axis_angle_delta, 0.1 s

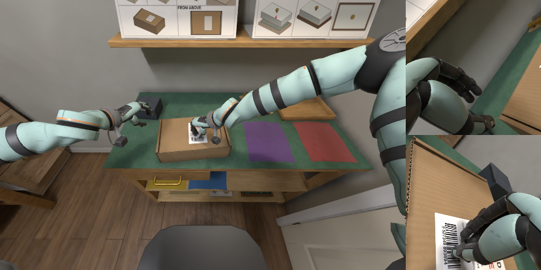R 500 22 99, 6 10 -99, 53 84 12, 10, tips 15 24 106, 18 46 105, 4 46 105. L 505 205 187, 39 -18 -90, -82 38 -43, 28, tips 12 -19 104, 18 -60 105, 3 -60 105. Base. Head 0 43. Camera 154 1 537, 62 0 -79, 0 -100 0

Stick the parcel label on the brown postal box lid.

right position: -1.0 -0.1 -0.5; rotation: 0.18 0.91 0.38 0.2; gripper: 0.3; thumb: -0.2 0.8 -0.1; index: 0.0 0.0 0.0; middle: 0.0 0.1 0.0
left position: 0.0 0.0 0.0; gripper: 2.9; thumb: 0.0 -0.1 0.0; index: 0.0 0.1 0.0; middle: 0.0 0.0 0.0
base: 0.0 0.0 0.0
head: -0.1 0.0
